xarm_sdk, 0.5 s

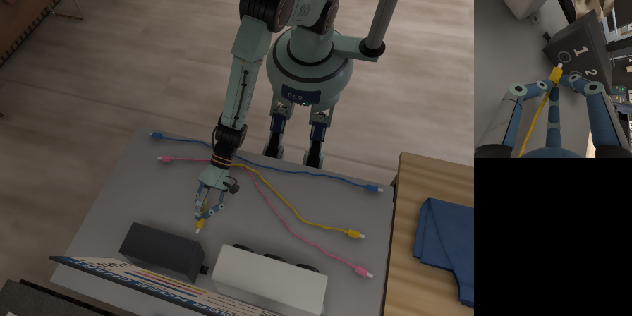R 645 -170 914, 82 -14 -56, 13 -90 41, 11, tips 0 -9 145, 18 10 147, -8 7 149. Base. Camera 966 104 1864, -48 -21 -85, -30 95 -7
arm.set_servo_cartesian([645.1, -170.2, 913.9, 143.4, -46.2, 36.3])
arm.set_gripper_position(66)
arm.move_thumb(0.0, -9.1, 144.7)
arm.move_index(18.3, 10.3, 147.0)
arm.move_middle(-7.7, 6.9, 148.5)
base.move(0.0, 0.0, 0.0)

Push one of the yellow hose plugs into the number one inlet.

arm.set_servo_cartesian([649.8, -167.3, 910.8, 143.5, -46.3, 36.3])
arm.set_gripper_position(0)
arm.move_thumb(0.0, 2.6, 137.7)
arm.move_index(18.4, 10.5, 146.9)
arm.move_middle(3.9, -7.9, 139.0)
